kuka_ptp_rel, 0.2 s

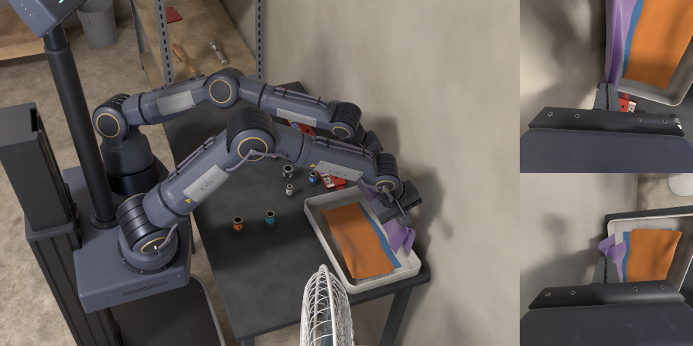R joints -9 46 -34 66 14 44 68, 674 -332 164, 41 0 -91, -91 0 -41, 2. L joints -33 77 8 29 -40 68 -48, 674 -139 164, 41 0 -91, -91 1 -41, 2. Torso joints 504. Base. Camera 44 -1061 1225, 23 67 -70, 94 -33 0

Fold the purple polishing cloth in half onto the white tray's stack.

R: PTP_REL {A1 0.37, A2 0.13, A3 0.24, A4 -0.24, A5 0.20, A6 -0.25, A7 -0.38}
R: GRIP(0.0)
L: PTP_REL {A1 0.04, A2 0.54, A3 0.02, A4 -0.96, A5 0.12, A6 0.09, A7 0.17}
L: GRIP(0.0)
